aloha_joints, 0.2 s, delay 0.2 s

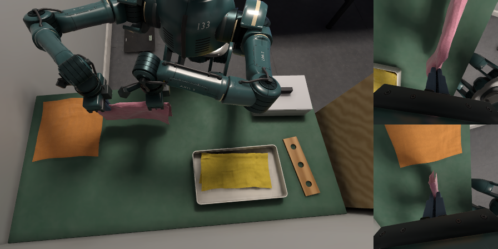R joints 105 45 -84 102 -76 104 -51, 439 -195 161, 0 0 -100, -94 -35 0, 3. L joints 105 11 -82 95 106 -100 18, 382 -24 161, -1 0 -100, -93 -36 1, 2. Torso joints 256. Base. Camera 652 161 798, -33 -11 -94, -27 96 -1
[1.833, 0.194, -1.423, 1.662, 1.856, -1.738, 0.306, 0.02, 1.835, 0.787, -1.471, 1.786, -1.323, 1.810, -0.889, 0.02, 0.256, 0.000, 0.000, 0.000]

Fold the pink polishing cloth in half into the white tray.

[1.842, 0.191, -1.415, 1.651, 1.866, -1.750, 0.303, 0.04, 1.867, 0.782, -1.490, 1.777, -1.302, 1.810, -0.892, 0.05, 0.255, 0.000, 0.000, 0.000]
